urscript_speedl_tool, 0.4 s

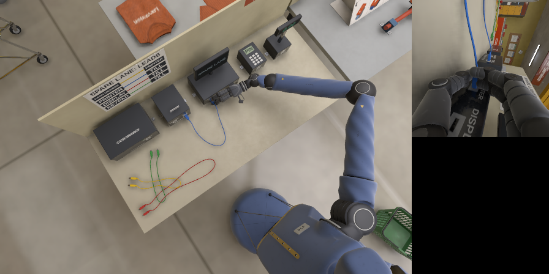R 60 1282 437, -87 27 -41, -21 -96 -18, 0, tips 0 -24 180, 15 -11 160, -15 2 169. Base. Camera 1339, 1 99 17, 100 -1 0

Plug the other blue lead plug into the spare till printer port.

speedl(in_tool([0.003, 0.002, 0.001, 0.00, 0.00, 0.00]), a=5)
rq_move(255)
set_thumb([0.000, 0.000, 0.000])
set_index([0.000, 0.000, 0.000])
set_middle([0.000, -0.005, -0.003])
set_base([0.000, 0.000, 0.000])
